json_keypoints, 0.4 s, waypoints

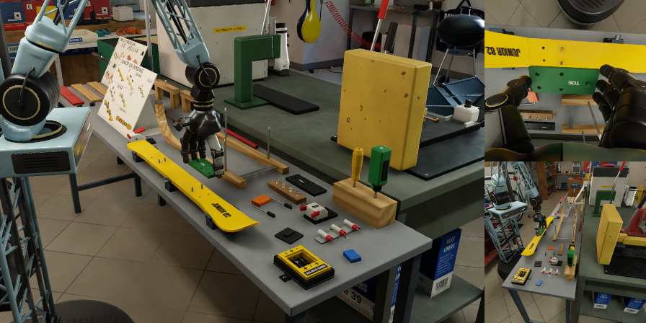R 528 49 126, 0 -1 -100, -42 91 -1, 124, tips 0 -77 176, 30 70 178, 0 71 178, -30 70 178. Base. Camera 432 -1310 722, 14 91 -40, 99 -16 0
{"arm": {"points": [528.2, 49.6, 246.3, 557.9, -16.8, 126.7, 497.8, 113.9, 125.8], "thumb": [0.0, -76.5, 175.8], "index": [30.3, 70.4, 177.9], "middle": [0.0, 70.7, 177.7], "ring": [-30.3, 70.1, 177.5]}, "base": [0.0, 0.0, 0.000]}

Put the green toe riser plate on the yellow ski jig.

{"arm": {"points": [514.7, 41.2, 230.6, 541.2, -18.5, 111.0, 487.6, 99.0, 110.2], "thumb": [0.0, -57.2, 177.6], "index": [30.3, 59.9, 178.9], "middle": [0.0, 60.3, 178.8], "ring": [-30.3, 59.7, 178.6]}}
